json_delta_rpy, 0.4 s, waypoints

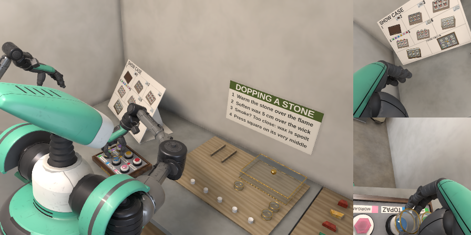R 402 191 76, 0 0 -100, -75 66 0, 32, tips 15 23 124, 24 69 125, 7 70 125, -10 42 56, -22 41 51. L 331 463 325, 0 0 -100, -100 0 0, 96, tips 15 12 123, 21 -106 124, 4 -106 125, -13 -107 122, -28 -104 102. Base. Camera -309 -636 932, 69 49 -53, 59 -81 1

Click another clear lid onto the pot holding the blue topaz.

{"right": {"position": {"x": -0.2, "y": -0.2, "z": -14.0}, "rotation": {"roll": 0.6, "pitch": 0.7, "yaw": 0.0}, "grip": 0.18, "thumb": {"thumb_x": 2.3, "thumb_y": 25.1, "thumb_z": -7.1}, "index": {"index_x": -1.8, "index_y": -13.4, "index_z": -3.7}, "middle": {"middle_x": -0.6, "middle_y": -12.5, "middle_z": -4.6}, "ring": {"ring_x": -0.5, "ring_y": -0.5, "ring_z": 0.4}, "little": {"little_x": 0.8, "little_y": -0.8, "little_z": 0.8}}, "left": {"position": {"x": 0.2, "y": -0.1, "z": -0.1}}, "base": {"forward": 0.0, "left": -0.1, "turn_left": 0.0}}
